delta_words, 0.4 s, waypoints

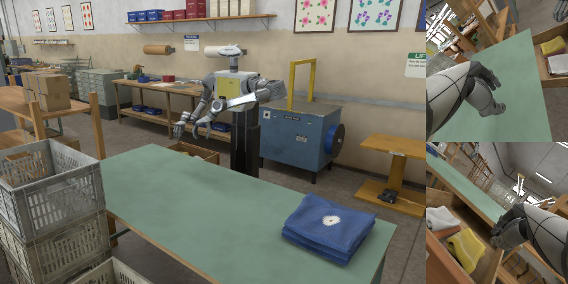R -284 763 2301, -17 87 -47, -29 -50 -82, 4, tips 17 41 134, 24 61 135, 7 61 136, -11 61 131. L -72 590 1778, 0 100 0, 98 0 -19, 42, tips 14 -22 134, 24 -79 135, 6 -80 135, -11 -80 131. Base. Camera 1600, 0 33 94, 100 1 0

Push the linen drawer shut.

R right 62 down 24 away 56 tipnear 19 cw 16 tipleft 11 open 1t500500500i500500500m500500500r500501500 L right 0 close 1t500501500i500500500m500500500r500500500 B500500500
